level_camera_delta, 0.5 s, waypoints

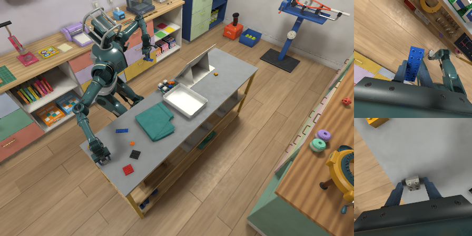R -497 1292 597, 1 100 -1, 80 0 60, 54. L -264 1141 1567, 0 100 0, -31 0 -95, 31. Base. Camera 2114, 1 80 60, 100 -1 0

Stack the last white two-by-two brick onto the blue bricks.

R500500500500500500467 L500500500500500500492
